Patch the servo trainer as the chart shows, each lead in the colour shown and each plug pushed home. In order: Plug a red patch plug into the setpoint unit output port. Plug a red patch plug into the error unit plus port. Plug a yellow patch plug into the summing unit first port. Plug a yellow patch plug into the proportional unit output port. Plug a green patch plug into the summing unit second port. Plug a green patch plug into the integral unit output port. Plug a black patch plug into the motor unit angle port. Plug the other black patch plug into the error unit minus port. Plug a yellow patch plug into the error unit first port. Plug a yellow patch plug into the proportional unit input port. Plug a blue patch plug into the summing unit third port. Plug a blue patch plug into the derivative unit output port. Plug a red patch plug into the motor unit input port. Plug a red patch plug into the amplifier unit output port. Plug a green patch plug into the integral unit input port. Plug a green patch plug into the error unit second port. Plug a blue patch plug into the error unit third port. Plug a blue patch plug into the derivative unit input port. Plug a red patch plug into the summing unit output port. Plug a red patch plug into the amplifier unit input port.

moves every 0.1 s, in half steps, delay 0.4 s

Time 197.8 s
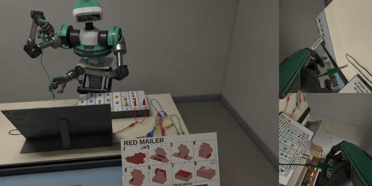C529 R360603598488544411599500487002t518534606i519557607m507545562r490543556l478542551e306645676 L363691590473546415595498469017t517476606i517431606m507457573r490460565l479461559e465688667

Li500499500
hold
Rt502507497i501492496 Lt500497500i500503500
L501498496t500495500i500505500
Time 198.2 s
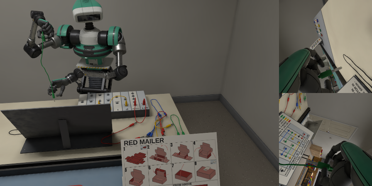C529 R360603598488544411599500487002t518534606i519557607m507545562r490543556l478542551e306645676 L362694589474546415595498469021t517478606i517428607m507457574r490460566l478461560e464688667

Rt501506497i500493496 L500496492
L500494492i501505500
Rt500506498i501494497 L500496494i501505500
Rt500505498 Lt501498500i501505500
Lt500497500i500505500
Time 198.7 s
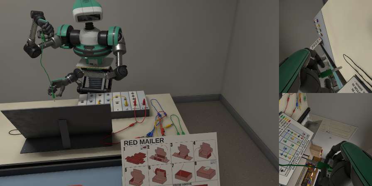C529 R360603598488544411599500487002t519534607i519557608m507545562r490543556l478542551e306646676 L362694588474546415595498469016t517475606i517432607m507457574r490460566l478461560e464688667

Lt500497500i500505500
Lt500497500i500505500
Lt500496500i500505500
Lt500496500i500505500
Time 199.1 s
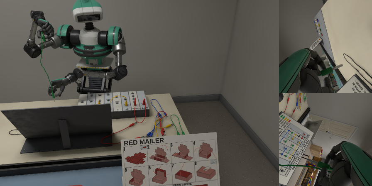C529 R360603598488544411599500487002t519533607i519557608m507545562r490543556l478542551e306646676 L362693587474546415595498469010t517472606i518437608m507457574r490460566l478461560e464687666

Lt500499499i500502499
Lt501495497i501505496m500500498r500500498l500499498
Lt502490494i502509493m500500497r500500497l501500497
R500502500 Lt502490495i502510494m500500497l501499497
